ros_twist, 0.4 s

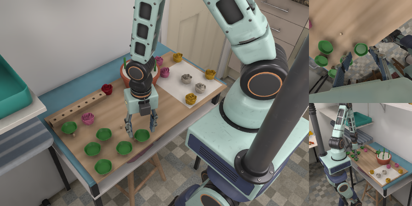R 294 158 860, 0 -1 -100, -40 -92 1, 68. Base. Camera -146 531 1586, 50 -49 -72, -67 -74 3

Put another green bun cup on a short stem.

twist: {linear: {x: -0.001, y: -0.003, z: -0.008}, angular: {x: 0.00, y: 0.00, z: 0.00}}
gripper: {position: 0.068}
cmd_vel: {linear: {x: 0.000, y: 0.000}, angular: {z: 0.000}}
